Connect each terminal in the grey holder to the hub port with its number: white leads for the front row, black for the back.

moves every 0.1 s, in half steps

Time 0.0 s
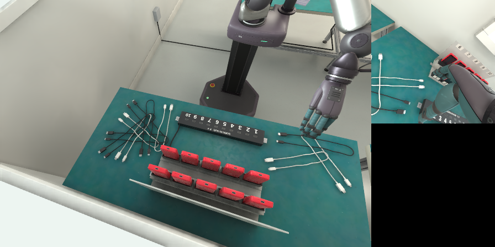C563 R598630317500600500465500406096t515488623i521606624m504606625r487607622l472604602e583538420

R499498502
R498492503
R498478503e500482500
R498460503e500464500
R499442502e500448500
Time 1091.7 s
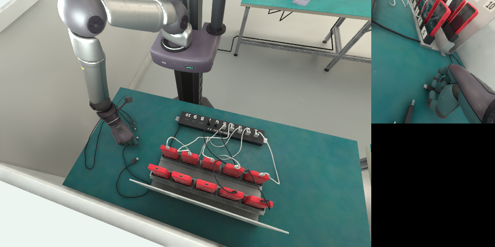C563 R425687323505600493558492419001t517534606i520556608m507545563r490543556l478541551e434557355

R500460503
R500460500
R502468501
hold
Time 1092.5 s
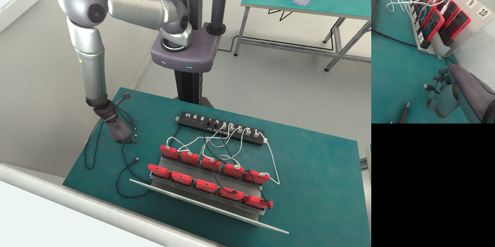C563 R426681323505600493558492419002t518534607i519556608m507545563r490543556l478541551e437551357

hold
hold
hold
R505458506
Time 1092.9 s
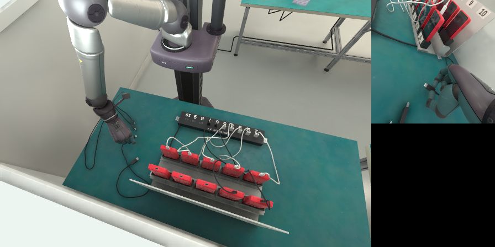C563 R425681323505600493558492419002t519533607i519556608m507545563r490543556l478541551e437551357

R513416509499500502500
R522380511493496510500
R533368509489492519500
R544366505481486529500
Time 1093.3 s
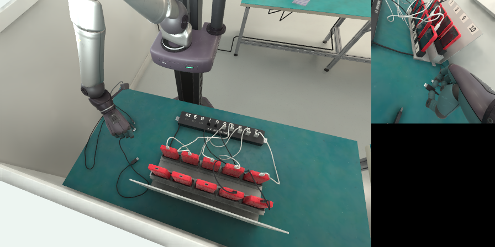C563 R428665324499599489560492421002t519533607i519556608m507545563r490543556l478541551e444539363

R554368498477484535500
R562372491473482537500
R569378484472480539500
R577384477469480539500
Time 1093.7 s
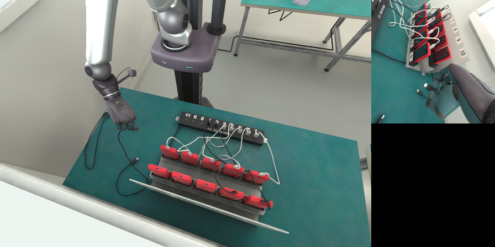C563 R437645322482595475569494428002t519533607i519556608m507545563r490543556l478541551e459523377

R584390470467480538500
R590398465466480537500
R594406460467480535500
R596414457465478534500
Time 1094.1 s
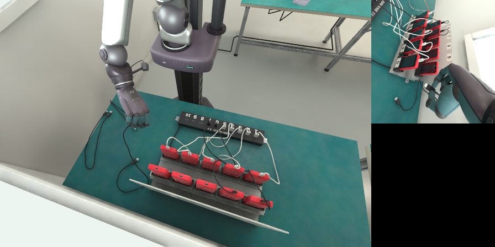C563 R449629315468584457577497436002t519533607i519556608m507545563r490543556l478541551e472515393

R598422451463478533500
R599430446462478532500
R601438443462478532500
R602446439460478530500
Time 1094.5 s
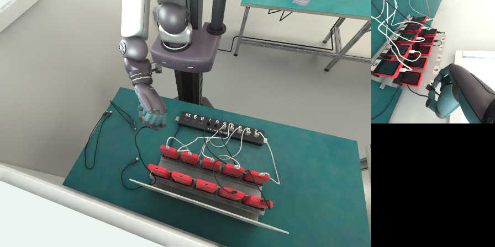C563 R464618306461568438584499446002t519533607i519556608m507545563r490543556l478541551e478512402

R602454436461478529500
R601462433460478528500t500511494
R598470431458478526500
R598480428457478525500
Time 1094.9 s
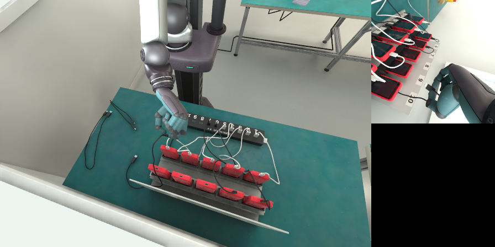C563 R480612295461548421590501456002t519533607i519556608m507545563r490543556l478541551e480513399

R595488426457478525500
R590500425455478524500
R586508424456478522500
R580520425455476521500
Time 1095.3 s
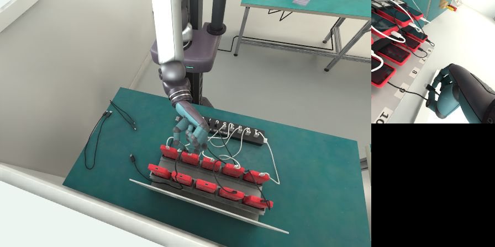C563 R494611282466524409594504466002t519533607i519556608m507545563r490543556l478541551e484517385

R576530424456476520500
R571548421465482514500
R564558420477488508500
R547548440
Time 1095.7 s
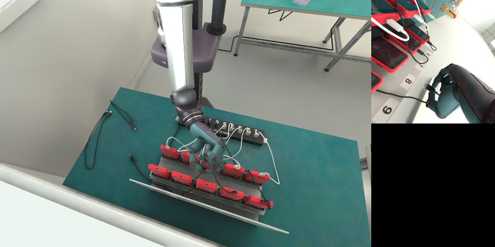C563 R505617269474506404596506474002t519533607i519556608m507545563r490543556l478541551e489528366

R528530466
hold
R503502500t499511494
hold
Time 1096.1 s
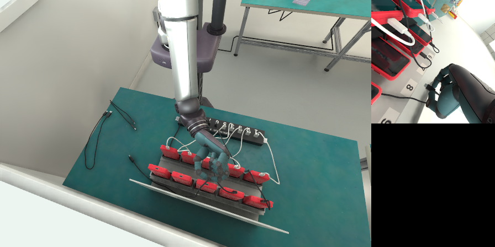C563 R508620266475504403597506475002t518533607i519556608m507545563r490543556l478541551e491532360

hold
hold
Rt499507496i502490494m500501499r500501499
R496496502t498504498i501493496
